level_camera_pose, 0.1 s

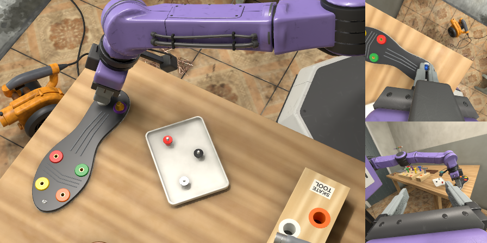R -18 762 903, 20 7 -98, -98 0 -21, 94. L -176 945 591, -33 95 0, 20 7 98, 10. Camera 1738, -3 87 49, 100 3 0
R496691476520507402402500479094 L456736398467595500520507598010

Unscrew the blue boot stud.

L456736398467594500523508597000
